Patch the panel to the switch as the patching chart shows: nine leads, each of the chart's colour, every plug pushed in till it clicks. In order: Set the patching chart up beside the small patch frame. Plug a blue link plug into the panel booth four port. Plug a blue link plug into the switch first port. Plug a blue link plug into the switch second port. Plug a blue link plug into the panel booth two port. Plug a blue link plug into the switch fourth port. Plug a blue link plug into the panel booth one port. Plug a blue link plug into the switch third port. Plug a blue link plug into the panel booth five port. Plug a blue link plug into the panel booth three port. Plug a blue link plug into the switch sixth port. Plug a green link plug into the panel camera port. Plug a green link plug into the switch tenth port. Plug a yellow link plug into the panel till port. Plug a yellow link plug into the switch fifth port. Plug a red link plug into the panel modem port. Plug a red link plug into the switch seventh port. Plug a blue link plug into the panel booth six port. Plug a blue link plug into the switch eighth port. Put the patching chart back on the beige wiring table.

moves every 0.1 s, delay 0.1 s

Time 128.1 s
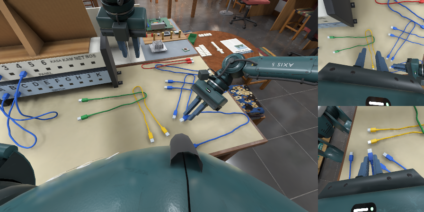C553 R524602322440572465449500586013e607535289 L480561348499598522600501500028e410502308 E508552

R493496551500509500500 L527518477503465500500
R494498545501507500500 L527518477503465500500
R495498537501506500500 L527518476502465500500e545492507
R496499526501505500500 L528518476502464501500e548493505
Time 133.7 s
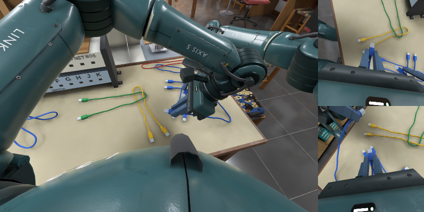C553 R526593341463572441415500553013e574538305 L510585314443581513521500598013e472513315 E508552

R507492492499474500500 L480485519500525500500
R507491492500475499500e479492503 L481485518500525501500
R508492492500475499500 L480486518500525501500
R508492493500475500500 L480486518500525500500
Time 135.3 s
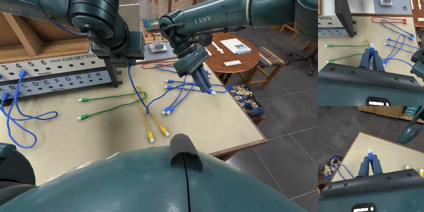C553 R539580330554572456436500423013e558511303 L478562343503581559600500496013e402504303 E508552

R507492495500476500500 L498498502500504501500
R507491495500475500500 L499499501
R507491494500475500500
R507492494499475500500
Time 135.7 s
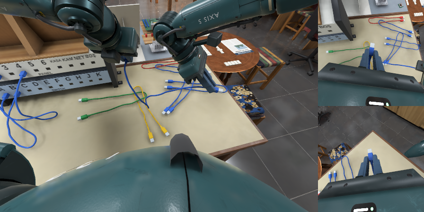C553 R542576327567571481473500404013e560501299 L476560345509581558599500485013e398505301 E508552

R506492495499475500500
R506492495500476500500
R506492494500476500500
R506492494499475500500
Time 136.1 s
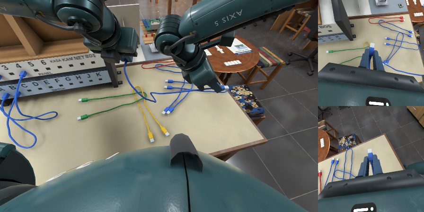C553 R545573325570571507510500400013e565494294 L476560345508581558599500485013e398505301 E508552

R506492494499475500500
R505492494500475500500e519484484
R505492494500475500500e521485483
R505492495500475500500e524488482
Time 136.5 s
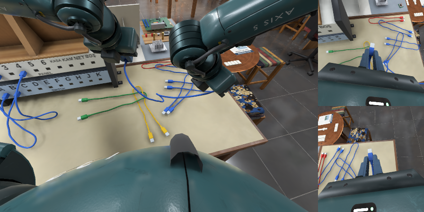C553 R547569323562572531545500411013e573487288 L476561345508581558599500485013e398505301 E508552

R505492495499476500500
R505492495499476500500
R504492498500475500500
R503493503500474500500
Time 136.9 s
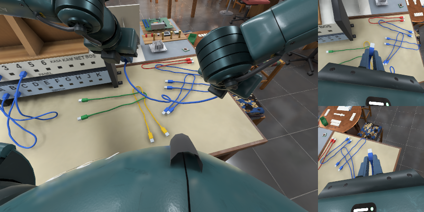C553 R549566321547572551574499433013e584484280 L476561345508581558599500485013e398505301 E508552

R502493509500475500500
R501492514500476500500
R500493515500478500500e531509479
R500494514500481500500e526509482
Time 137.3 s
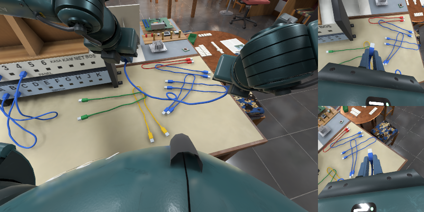C553 R550563323528571564592499460013e599486271 L476561345508581558599500485013e398505301 E508552

R499495510500486500500e518507487 L500500500
R500497506500492500500
R500499503500496500500
hold
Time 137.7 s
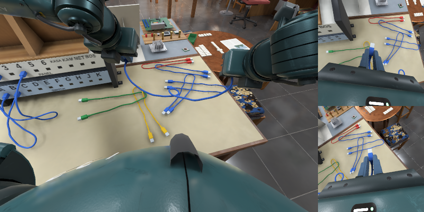C553 R550561328511571569599499484013e607489265 L476561345508581558599500485013e398505301 E508552

hold
hold
B500501501
B499505505
B498510511
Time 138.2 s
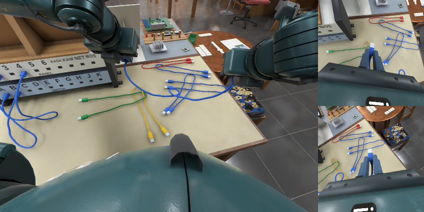C553 R550560329510571569599499486013e608489265 L476561345508581558599500485013e398505301 E508552

B496516517
B495521523
B493526528
B492530532
